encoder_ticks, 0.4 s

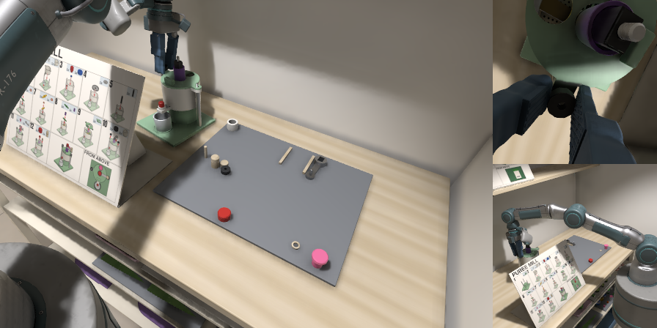R joints -25 64 38 3 87 -70, 679 316 157, -17 -1 -99, -98 -7 17, 23. Torso joints 234. Base. Camera 113 -322 546, 64 36 -68, 54 -84 6
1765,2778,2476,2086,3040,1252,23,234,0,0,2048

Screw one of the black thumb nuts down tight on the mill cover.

1773,2771,2489,2118,3016,1451,13,234,0,0,2048
